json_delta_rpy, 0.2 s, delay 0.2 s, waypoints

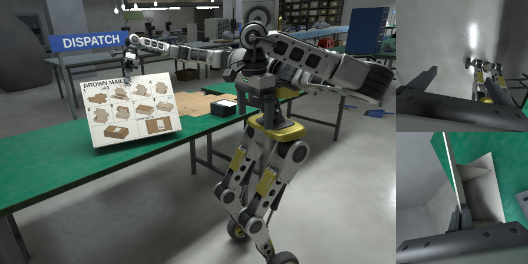R 531 -373 290, 34 45 -83, 0 -88 -48, 3. L 320 361 302, -7 -2 -100, -1 -100 2, 110. Base. Camera 721 905 552, -36 -84 -40, -91 41 -4

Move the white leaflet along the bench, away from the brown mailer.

{"right": {"position": {"x": 41.4, "y": 10.1, "z": 2.3}, "rotation": {"roll": 0.2, "pitch": 0.0, "yaw": -19.7}}, "left": {"position": {"x": 0.0, "y": 0.4, "z": -0.1}}, "base": {"forward": -0.4, "left": 0.0, "turn_left": 0.0}}
